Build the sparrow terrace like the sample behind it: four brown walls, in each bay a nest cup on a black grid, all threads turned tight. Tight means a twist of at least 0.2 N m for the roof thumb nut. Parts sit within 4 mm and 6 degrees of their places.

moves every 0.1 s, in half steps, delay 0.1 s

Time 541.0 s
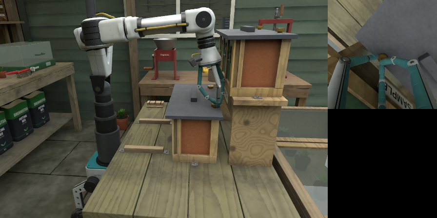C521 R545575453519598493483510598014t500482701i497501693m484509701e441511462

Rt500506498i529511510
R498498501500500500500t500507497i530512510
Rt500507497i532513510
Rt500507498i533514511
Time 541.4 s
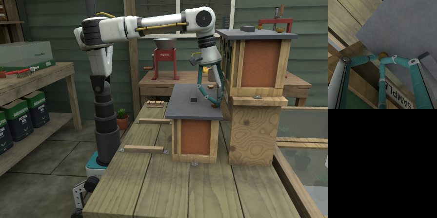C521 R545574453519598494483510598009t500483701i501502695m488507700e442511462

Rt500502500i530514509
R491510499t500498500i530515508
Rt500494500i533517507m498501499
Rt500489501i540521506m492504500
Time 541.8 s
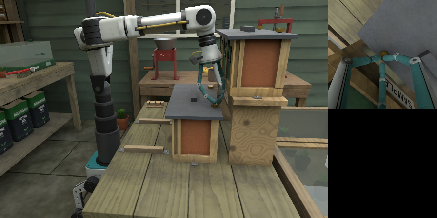C521 R546573453520598494483510598010t500489699i508503698m488507700e442510462

Rt500486501i547525505m486508500
Ri549527504m484507500
Ri546526503m486505500
Ri519512500m489503500
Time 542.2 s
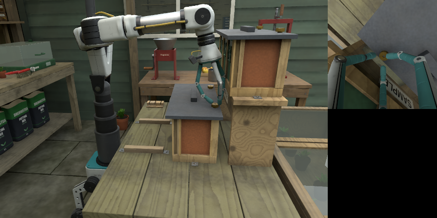C521 R545573453520598494483510598044t500474700i530515702m479514699e441510462

Ri499501500m491501500
Ri494498500m492500500
Ri491496501
Ri488494501m494499501
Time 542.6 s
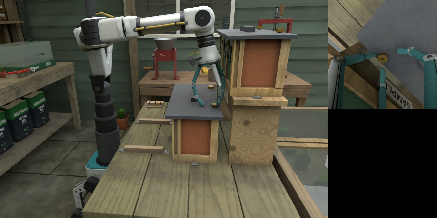C521 R544574453519598494482509598057t500473700i541523701m474516699e441511462

Ri487494500m495499501
Ri489495499m496498501
Ri492496499
Ri496497499m496497501
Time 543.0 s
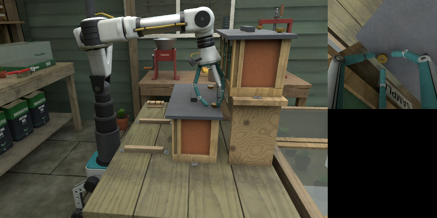C521 R544574453519598494482509598046t500473700i526516701m474516699e441511462

R498498501i499499499m496497501
R493496499500498504500m497497501
R488496498i501501500m497496501
R488496498500498504500m499497500
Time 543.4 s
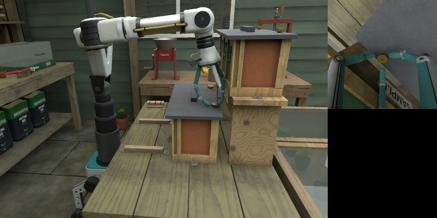C521 R544575453520598494482510598043t500473700i522513699m474515700e441511462

Ri501500500
Rm503501499
Rm504501499
Rm503501500
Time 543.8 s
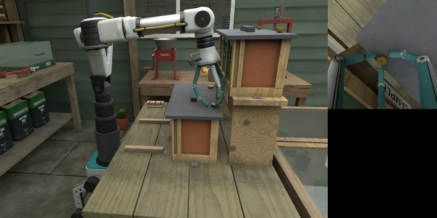C521 R543575452518598494481509598043t500473700i523513699m473512700e441511462

hold
hold
R497496503
R495496504
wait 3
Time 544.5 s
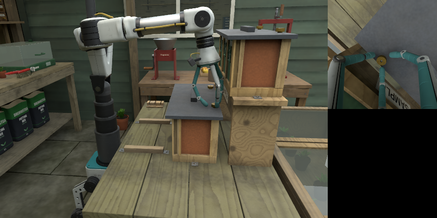C521 R543574453518598494481509598042t500473700i523513699m476513700e440511462

hold
R502500504500484500500
R506502504500470500500
R505502502500456500500
R503500501500450500500t500504500i498499500m504499500
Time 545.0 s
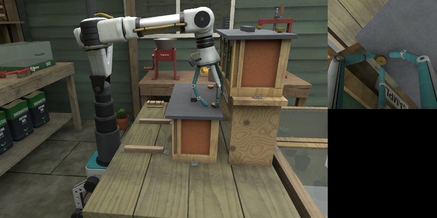C521 R543575453518598495475509596042t500473700i523513699m476513700e440511462

R500500500500446500500t500505499i495497499m506497498
R498500501500448500500t500515496i482490495m518490494
R501500502500460500500t500501500i499500500m500500501
R501502502t500496501i505503502m495503502
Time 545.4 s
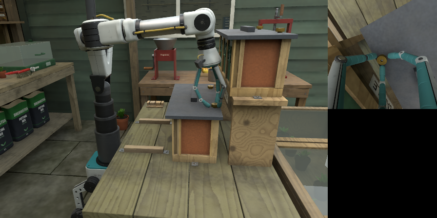C521 R544575453518598500450509586024t500481698i515509698m485509697e441512462

Rt500494502i507503502m494504502
Rt500498500i503501501m498501500
Ri503501501
Rt500503500i500500501m503498500
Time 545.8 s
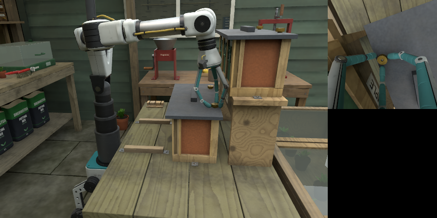C521 R544576453518598502441509580033t500477699i518511699m479512700e442512462

Rt500508500i498498501m506496500
Rt500504500i497498501m504498500
Ri497498501m505497500
Rt500502500i500499500m502499500
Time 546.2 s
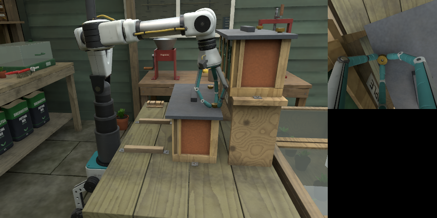C521 R544575453518598502441509580024t500481700i516509699m485508700e442512462

Rt500514496i486491495m516491494
Rt500526490i471483486m530483485
Rt500533485i461477479m539478478
hold
R497498503499504498500t500531487i464476481
R496498506499508498500
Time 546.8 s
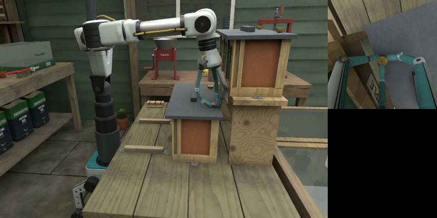C521 R544576453518598502441509580019t500485698i513510698m486507699e442513462

R496498506499512498500
R498498505500512500500
R497498503500514500500
R497498503500514500500
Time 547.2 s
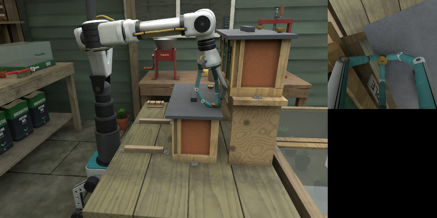C521 R544576453519598501445509583019t500484698i514509698m487508699e441513462

R497498503500514500500
R497498503500514500500
R497498503500514500500
R495498504499514498500
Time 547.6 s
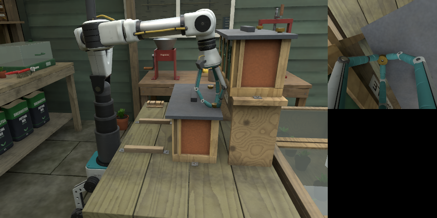C521 R544576453518598500452509587019t500484698i515508698m488509699e442512462

R495498504499514498500t500530487i462480480m536476479
R495498504499514498500
R495498504500514500500
R497498503500514500500i461482481m535475480
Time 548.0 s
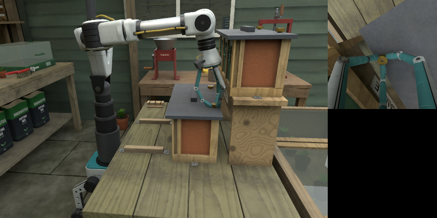C521 R544576453519598498458509590019t500484698i516507698m489509698e441512462

R497498503500514500500
R497498503500514500500i460483481m534474480
R495498504500514500500
R495498504500514500500i459485480m533473480
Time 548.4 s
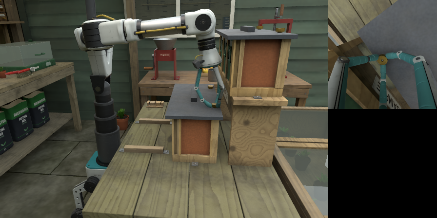C521 R544576453518598497465509593019t500484698i516506698m489509698e441512462

R495498504500516500500
R495498504499516498500i458486481m532472480
R495498504499516498500
R495498504500516500500i458487481m531470480
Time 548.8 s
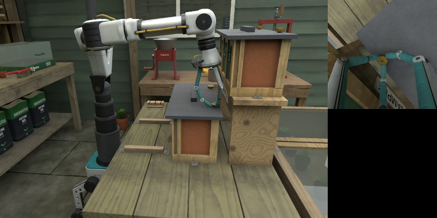C521 R544576453518598496472509596019t500484698i516505698m489510698e442512462

R497498503500516500500i457488480
R497498503500514500500
Ri456490480m530468480
hold
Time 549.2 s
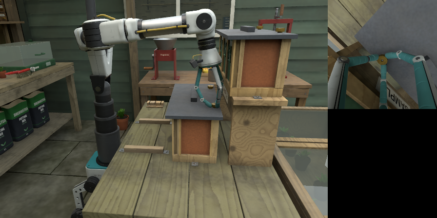C521 R544576453518598495479509597019t500484698i516505698m490510698e442512462

R497498503500504500500t501531487i456491480m529467480
hold
Rt501531487i455492480m528465479
hold
Rt501523491i468488487m526478486
Rt500508498i488498497m508490497
Rt500499500i500501500m499500500
Rt500499500i500502500m498500500
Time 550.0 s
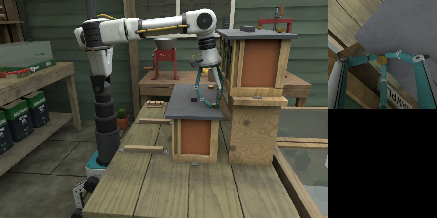C521 R544576453517598494481509598021t500482699i517504698m490511698e442512462

R496498502t500499499i501502500m498500500
Rt500499500i502503501m498500500
Rt500495500i505505501m493502500
Rt500493501i508509502m490503501
Ri509511502m492502501
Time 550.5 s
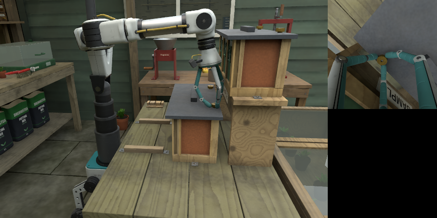C521 R544576453517598494482509598027t500479699i518505697m485512699e442512462

Ri509511502
Ri508511502m499499500
Ri508509503
Ri508508503
